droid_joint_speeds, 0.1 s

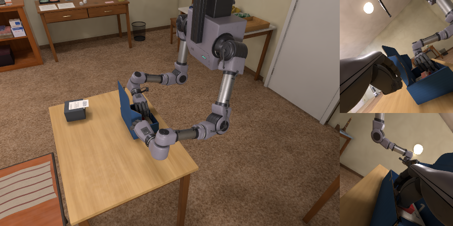R joints 2 -5 105 66 -93 -73, 404 -23 806, 4 56 -83, 6 82 56, 19, tips 16 31 123, 22 65 125, 5 65 125, -12 66 121, -32 66 109. L joints 19 22 86 105 -85 -75, 505 165 890, 10 -74 -67, -9 66 -74, 14, tips 15 -33 124, 22 -61 125, 5 -61 126, -12 -62 122, -31 -62 110. Torso joints 422. Base. Camera 763 985 1702, -35 -68 -64, -89 45 2

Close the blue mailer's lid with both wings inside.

[0.00, 0.00, 0.00, 0.00, 0.00, 0.00, 0.46, 0.000, -0.011, 0.000, 0.000, 0.000, 0.000, 0.000, 0.000, 0.000, 0.000, 0.000, 0.000, 0.000, 0.000, 0.000, 0.00, 0.00, 0.00, 0.00, 0.00, 0.00, 0.86, 0.000, 0.000, 0.000, 0.000, 0.000, 0.000, 0.000, 0.000, 0.000, 0.000, 0.000, 0.000, 0.000, 0.000, 0.000, 0.000, 0.000, 0.000, 0.00]
